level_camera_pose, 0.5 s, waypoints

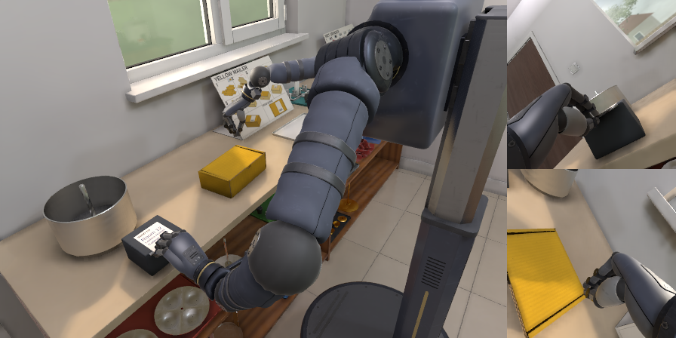R -105 515 1107, 0 100 0, -100 0 -2, 0, tips 14 39 124, 21 48 125, 4 49 125, -13 51 121, -27 53 110. L -252 574 600, -69 47 55, 36 88 -29, 0, tips 15 -41 124, 21 -55 125, 4 -55 125, -12 -53 122, -28 -51 109. Base. Camera 1433, -4 52 85, 100 8 0
R474629527500600500400500498000t500500500i500500500m500500500r500500500l500500500 L437644400431547555536588471000t500500500i500500500m500500500r500500500l500500500 B500500500

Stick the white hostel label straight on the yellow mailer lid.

R474629527500600500400500499000t500505499i500501500 L436640400431547555537588471001t501492497i499504499m499503499r500502499l500499500
